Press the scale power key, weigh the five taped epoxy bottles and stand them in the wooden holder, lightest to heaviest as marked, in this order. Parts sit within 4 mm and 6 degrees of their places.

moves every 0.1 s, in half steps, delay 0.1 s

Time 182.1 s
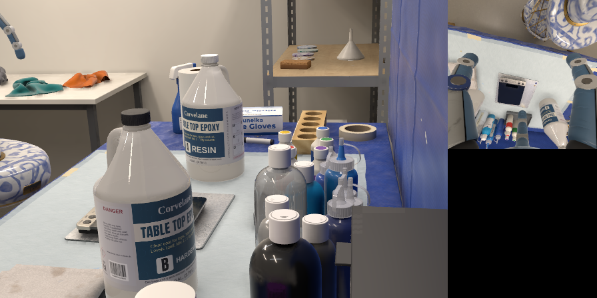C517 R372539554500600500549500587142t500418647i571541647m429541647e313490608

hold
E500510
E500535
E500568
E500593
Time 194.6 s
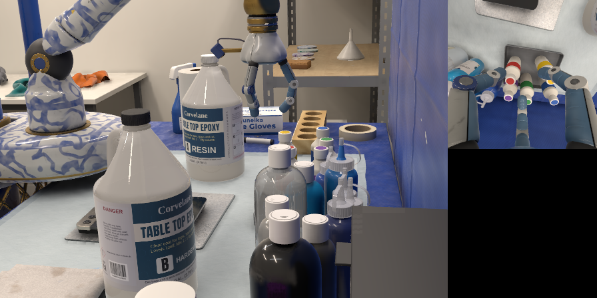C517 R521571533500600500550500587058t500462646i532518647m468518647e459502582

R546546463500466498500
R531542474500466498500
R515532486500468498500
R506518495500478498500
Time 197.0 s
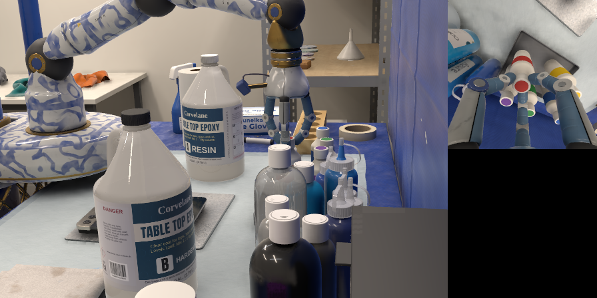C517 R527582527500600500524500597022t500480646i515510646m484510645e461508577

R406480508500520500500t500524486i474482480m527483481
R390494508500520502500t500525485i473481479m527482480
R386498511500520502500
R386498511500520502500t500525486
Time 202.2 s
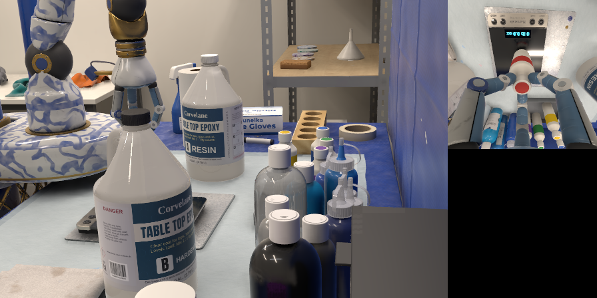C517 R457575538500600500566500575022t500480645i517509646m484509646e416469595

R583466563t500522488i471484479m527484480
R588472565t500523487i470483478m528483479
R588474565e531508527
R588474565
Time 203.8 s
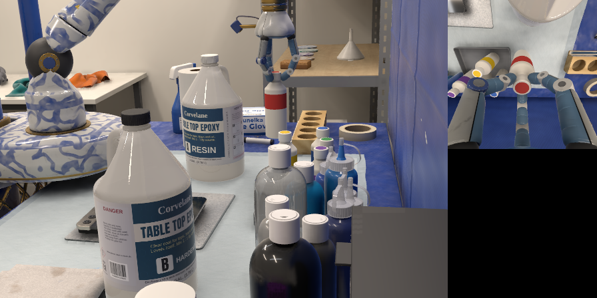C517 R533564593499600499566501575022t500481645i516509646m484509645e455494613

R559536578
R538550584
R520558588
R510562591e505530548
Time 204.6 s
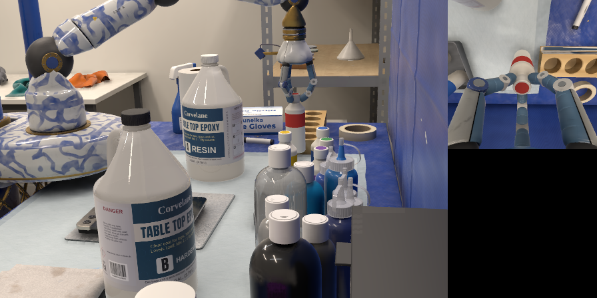C517 R543588625500600500566501575022t500481645i516509646m484509645e463512626

R501530506
R500514500
hold
hold
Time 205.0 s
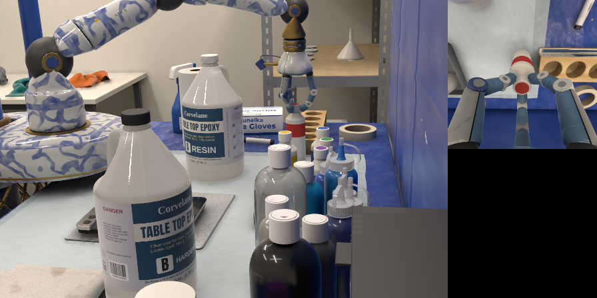C517 R544592626500600500566500575022t500481645i516509646m484509645e464513627

Rt500512494i484491491m516491491
Rt500499500i499500500m501500500
Ri501500500m499500500
Rt500499500i501501500m499501500
Rt500499500i501501500m499501500
Rt500498500i502501500m499501500
Rt500490500i510505500m492505500
R500496500t500484501i513508500m487508500
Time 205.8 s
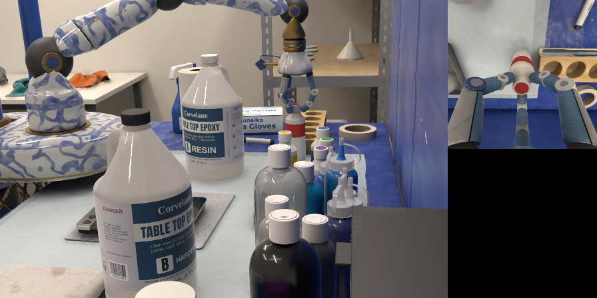C517 R544592626500600500566500575037t500472646i523513646m478513646e464513627

R500478500t500488501
R500454498i507504500
R496430484
R492412467
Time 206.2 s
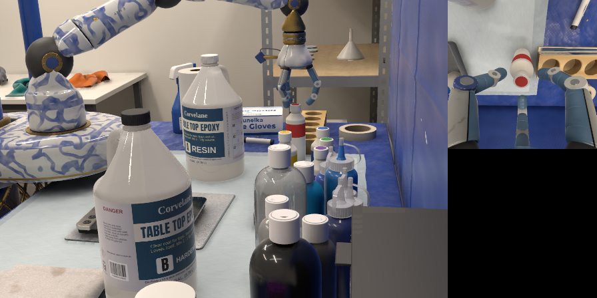C517 R543583625500600500566500575057t500463647i532518646m468518646e462509626

R490406447
R486414431
R485438415
R481464401e488472465
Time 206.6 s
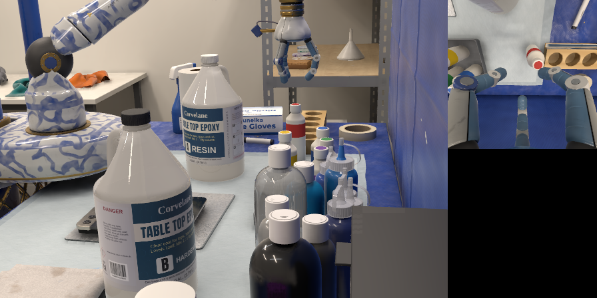C517 R540565609501600500566500575058t500463647i532518646m468519646e459501618

R480492392e492478467
R480512392e496484464
R480528394e500492462
R480538394e504498461
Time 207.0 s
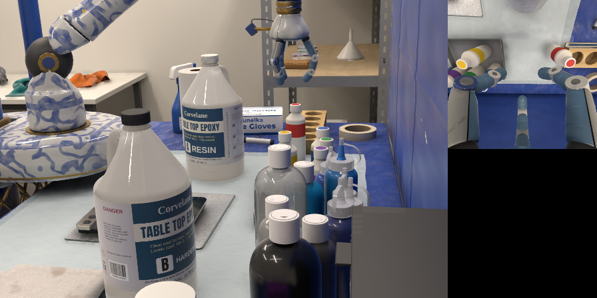C517 R536567589500600500566500575058t500463647i532518646m468519646e458497611

R480542396
R480542396
R481542399
R482540407
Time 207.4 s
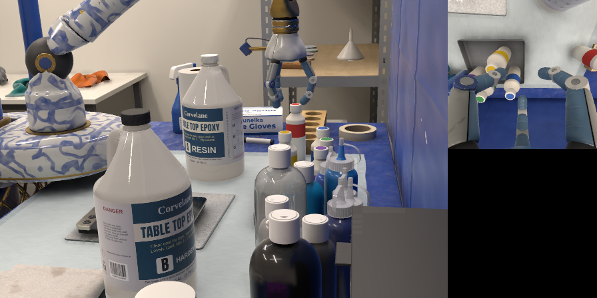C517 R531577564500600500566500575058t500463647i532518646m468519646e459499601

R486534429
R493526454
R498516478
hold
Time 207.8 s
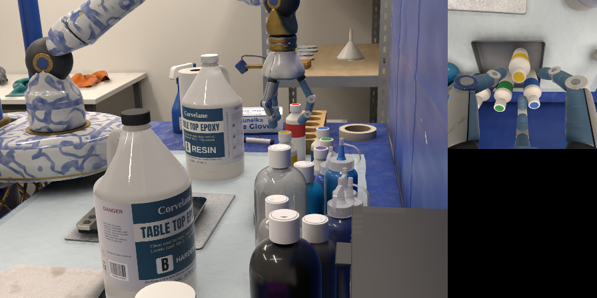C517 R530582556500600500566500575058t500463647i532518646m468519646e461501595

hold
R498498500
hold
R500502500t500503500i498499500m502499500
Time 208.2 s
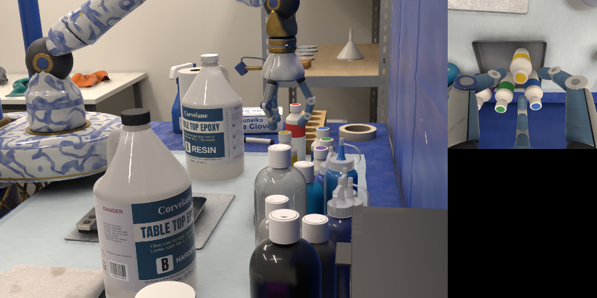C517 R529582555500600500566500575058t500463647i532518646m468519646e461501595

R502520496t500508500i493496500m507496500
R503536494t500512500i490494500m510494500
R503538494t500512500i490494500m510494500
R502528498t500512500i490494500m510494500e509514505
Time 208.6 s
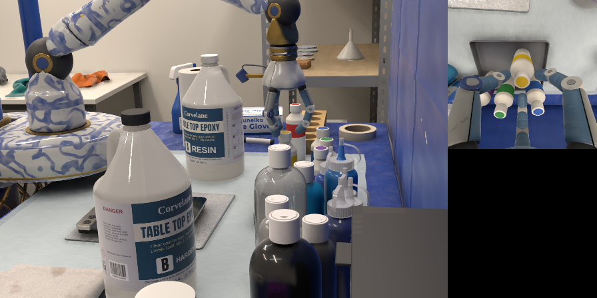C517 R530588554500600500566500575037t500474647i524514646m476514646e462503595

R500514500t500511500i490494500m510494500
Rt500505500i496498500m508495500
Rt500501499m500500499
Rt500511494i486492492m512493493
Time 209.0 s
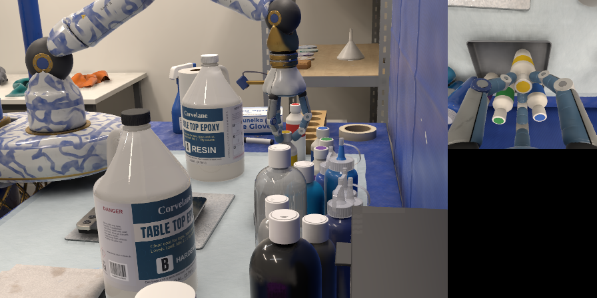C517 R530590554500600500566500575025t500480648i519511647m482510647e463504595

Rt500521489i475485484m523487485
Rt500527484i468481476m531482477
Ri469482477m530483478
R500496500t500525485
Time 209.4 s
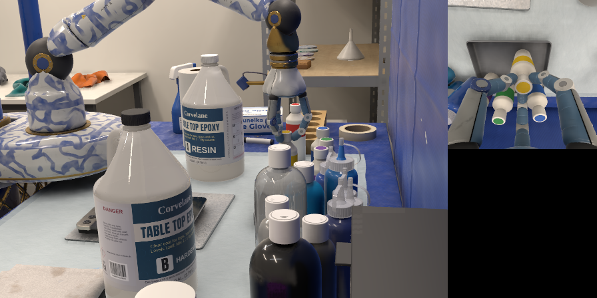C517 R530590554500600500566500575022t500483646i517510646m483510646e463504595

R498478500
R496456498t500524486i469481477
R481442496
R461440490
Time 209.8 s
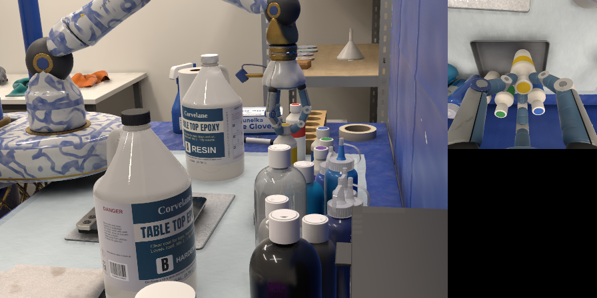C517 R529583554500600500566500575022t500483646i517510646m483510645e461501595

R430456482
R403480475
R390494472
R390496470e442448504
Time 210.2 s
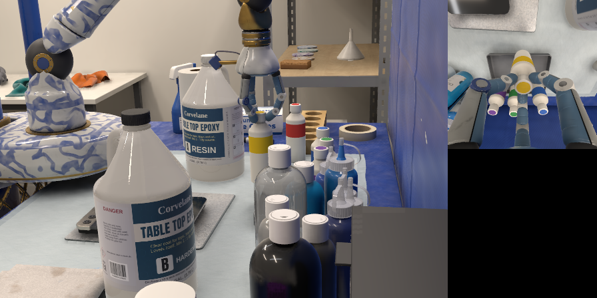C517 R510578550501600500566500575022t500483646i517510646m483510645e449487597

R388496470
R388496472
R388496470
R388498470
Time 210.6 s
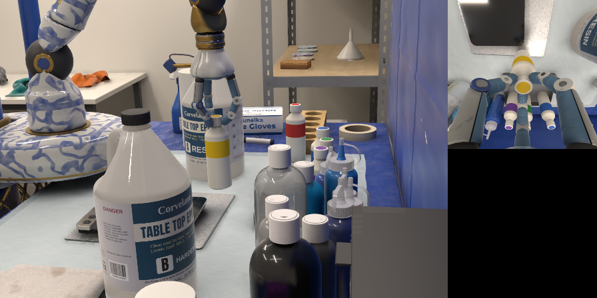C517 R487577544501600500566500575022t500483646i517510646m483510645e435477596

R390498470
R390498470
R388498468e447476492
R392502472
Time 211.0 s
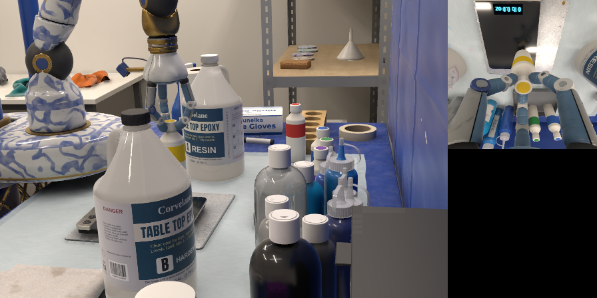C517 R463577538501600500566500575022t500483646i517510646m483510645e422471594

R413516477
R440532483
R469534489
R487528495
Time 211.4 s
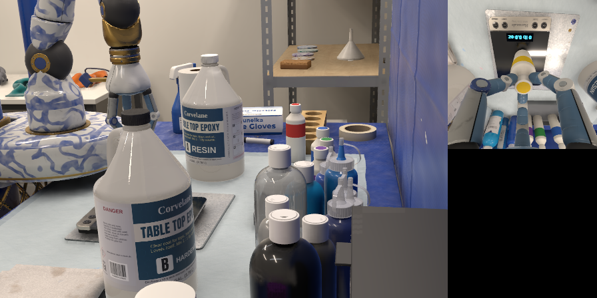C517 R449583534500600500566500575022t500483646i517510646m483510645e419470591

R496516498
hold
hold
Rt500513494i483490491m516491492
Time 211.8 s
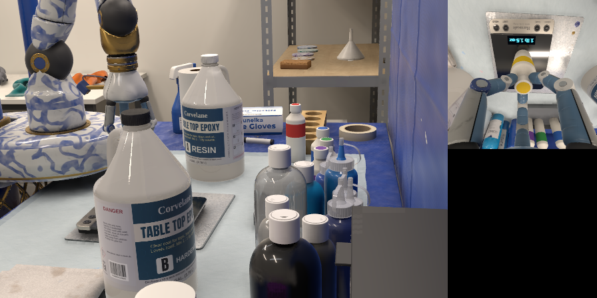C517 R449584534500600499566500575022t500483646i517510646m483510645e420470591

Rt500499500i499500500m501500500
Ri501500500m499500500
Rt500499500i501501500m499501500
Rt500499500i501501500m499501500
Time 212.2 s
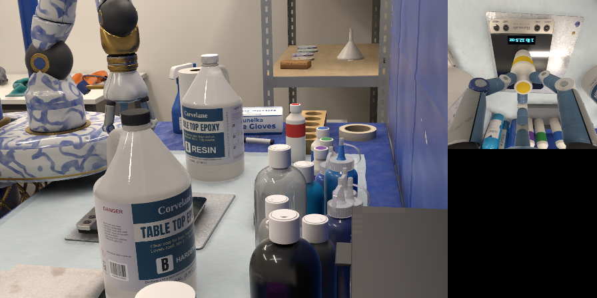C517 R449584534500600499566500575026t500481646i519511646m481511646e420470591

R500500500t500498500i502501500m499501500
Rt500489500i508504500m492504500
Rt500486500i510506500m487507500
Ri508505500m489506500
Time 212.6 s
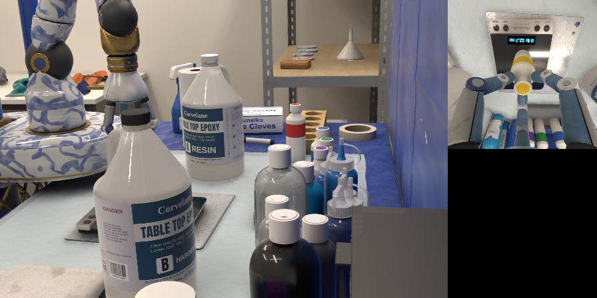C517 R449585534500600499566500575046t500469646i527516646m473516646e420470591

R502500500m495503500
hold
R502500498
hold
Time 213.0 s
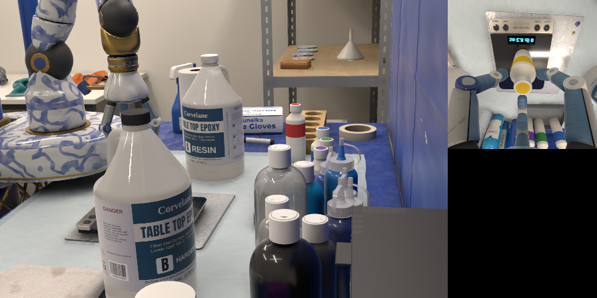C517 R449585534500600499566500575053t500466646i529517647m470517646e420470591

hold
hold
R500498502t500505500i495497500m504498500
R500496502t500510500i491494500m509495500
R500498502t500511500i490494500m509495500
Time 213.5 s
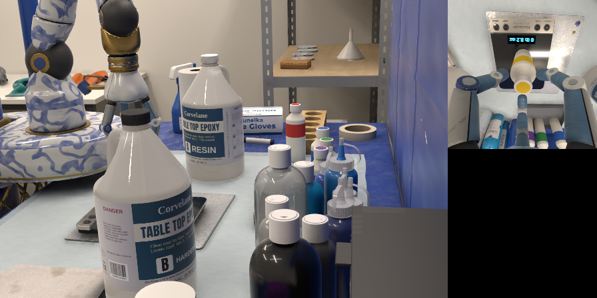C517 R449584534500600499566500575045t500470646i526515647m473516646e420470591

Rt500511500i490494500m510495500
Rt500511500i490495500m510494500
Rt500504500i495497500m509495500
Rt500501500i498499499m500499500
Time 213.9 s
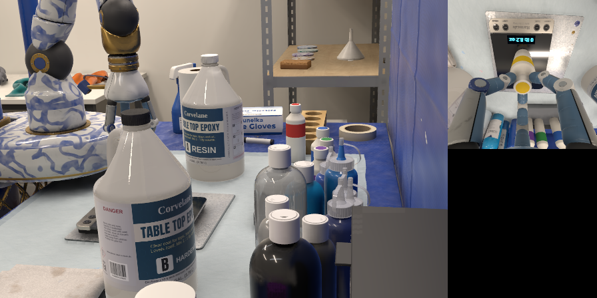C517 R449584534500600499566500575025t500480647i518511648m482511648e420470591

Rt500510495i486491492m511493493
R500502500t500520489i475485483m522487485
R502498500m523487486
R504480502i476486485m522488487
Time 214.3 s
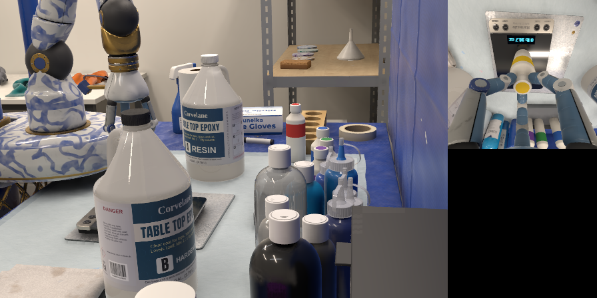C517 R449584534500600499566500575022t500481646i517510646m483510646e420470591

R511462507t500518491
R536460520i477486485
R564470531t500519490i475485484m523487486
R587484543t500521488i473483481m526486483
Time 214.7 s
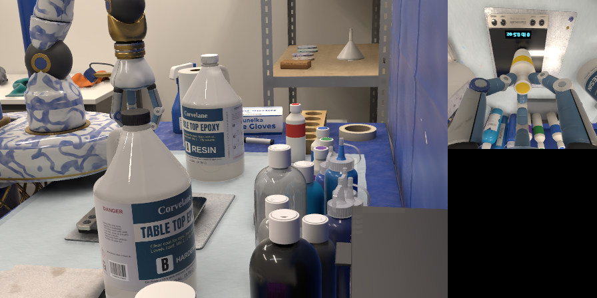C517 R457577538500600499566501575022t500482646i517510646m483510646e418469594

R598496548t500524487i470482478m529484480
R600500551t500525486i469481477m530484479
R600502551e555524524
R602502551
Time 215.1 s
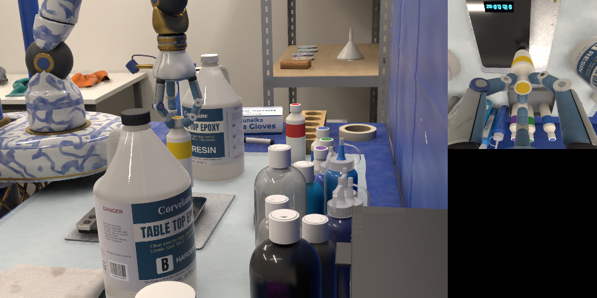C517 R481577550499600499566501575022t500482646i517510646m483510646e428473598

R602502551
R602502551
R600502551
R602502551
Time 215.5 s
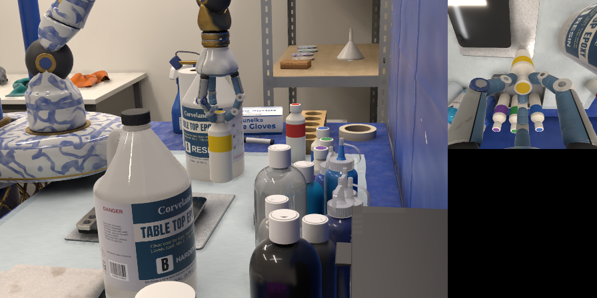C517 R500578559499600499566501575022t500482646i517510646m483510646e440480602

R602500551
R600500551e556550518
R600502551e556556518
R593502560
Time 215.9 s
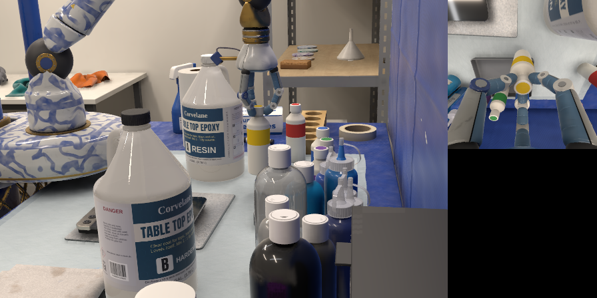C517 R521578570499600499566501575022t500482646i517510646m483510646e453491606

R584502571
R568504585
R557510594
R549516599
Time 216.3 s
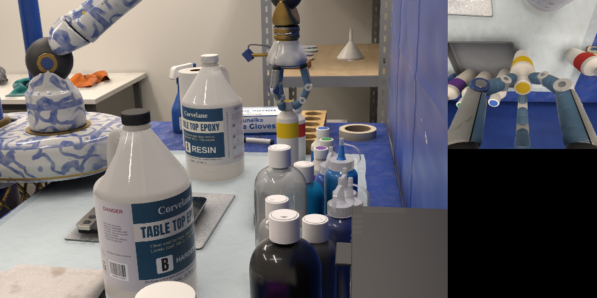C517 R537580587499600499566501575022t500482646i517510646m483510646e461501610

R545524596
R535538577
R524548554
R513544527e512530519
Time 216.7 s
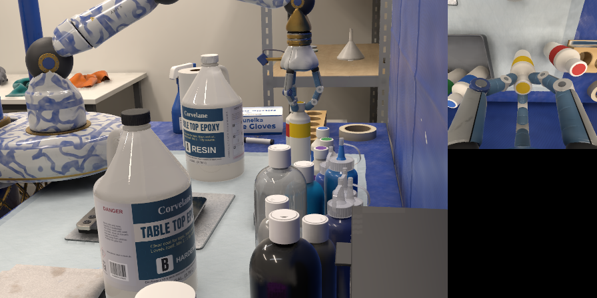C517 R545589604499600500566501575022t500482646i517510646m483510646e466510615

R503532510e506516513
R500514500
hold
hold
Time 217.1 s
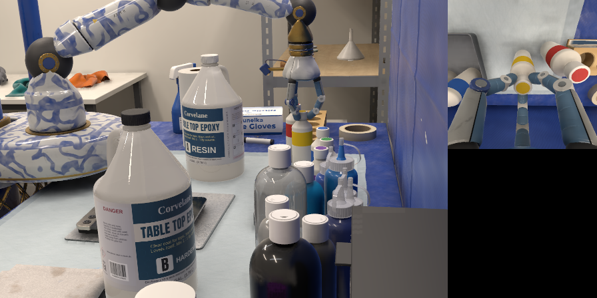C517 R545592605500600500566500575022t500482646i517510646m483510646e466513617

hold
Rt500519490i475484484m523487485
Rt500507497i491494496m509495496
Rt500499500i501500500m499500500
Rt500499500i501501500m499501500
Rt500499500i501501500m499501500
Rt500498500i501501500m499501500
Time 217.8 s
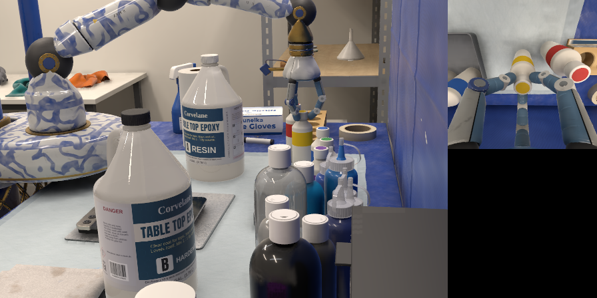C517 R545592605500600500566500575027t500479646i519511647m481511646e466513617

Rt500494500i505503500m496503500
R500496500t500487500i511506500m489506500
R500478500t500485500i512507500m487507500
R500458496m491505500
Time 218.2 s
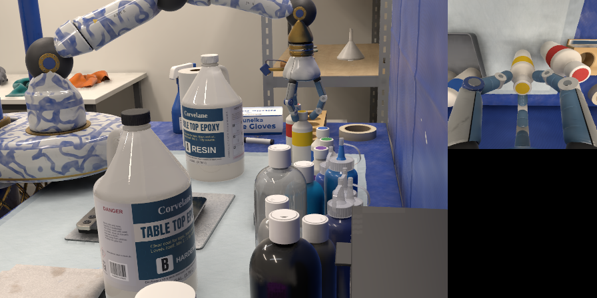C517 R546590605500600500566500575047t500468646i527516647m473516646e466512617

R502450478500500496500t500495500
R505454455497500492500
R508470425497498492500
R511486402497498492500
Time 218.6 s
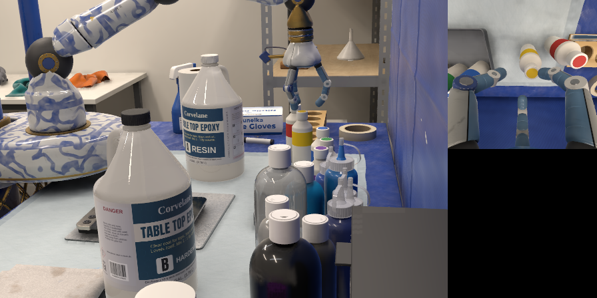C517 R547581593505600498566498575057t500463646i532519647m468518646e465508613

R514494388497498490500
R514496386497498490500
R514496392497498490500
R513500400497498490500
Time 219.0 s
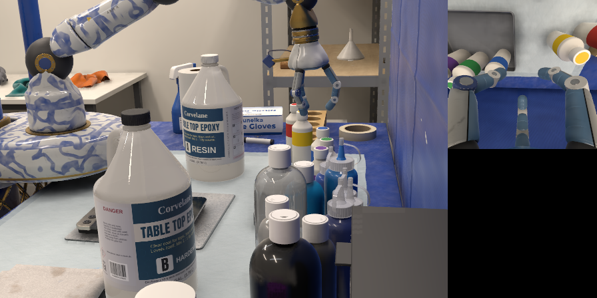C517 R549580572511599497565495576058t500463646i532519647m468518646e466509600

R509504420
R506508445
R505506473
hold
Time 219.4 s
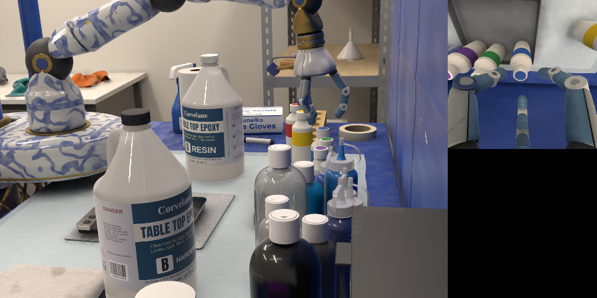C517 R551581560513599496564494577058t500463646i532519647m468518646e467512593

hold
hold
R502522500t500502501i497498500m501499501
R504544500t500508501i493495500m506496501e509518507
